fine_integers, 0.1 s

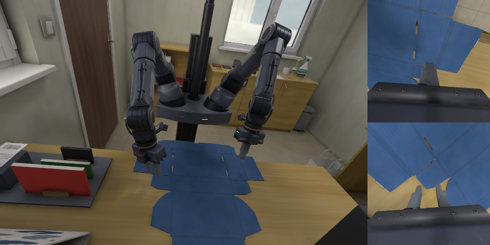R 612 -186 60, 4 22 -98, 52 83 21, 30. L 509 176 80, 21 -8 -97, -12 99 -10, 0. Base. Camera 1058 -146 560, -85 8 -53, 2 99 12
61163,-18569,6016,-8480,-29799,-3460,3045,50924,17597,8043,-1925,29273,-1347,0,0,0,0

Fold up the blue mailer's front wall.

62313,-17371,7024,-12147,-26287,-4955,6325,46451,12866,7868,-4755,28925,-3462,0,-1,2,2
